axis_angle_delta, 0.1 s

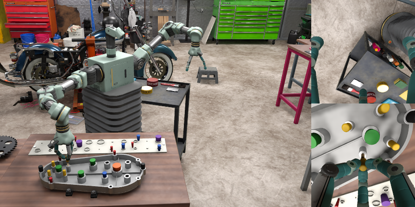R 427 -644 1095, 0 0 -100, -99 17 0, 9, tips 0 -13 147, 11 6 146, -11 6 146. L 414 435 1300, 0 0 -100, 0 -100 0, 142, tips 0 82 147, 71 -41 147, -71 -41 147. Base. Camera 1482 -1204 1909, -59 68 -42, 75 66 1

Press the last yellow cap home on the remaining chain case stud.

right position: 0.2 0.0 -0.4; rotation: -0.82 0.57 0.05 0.1; gripper: 0.0; thumb: 0.0 0.6 -0.3; index: -0.9 -0.5 -0.4; middle: 0.8 -0.5 -0.4
left position: 0.0 0.0 0.0; rotation: -0.90 -0.44 -0.04 0.1
base: 0.0 0.0 0.0
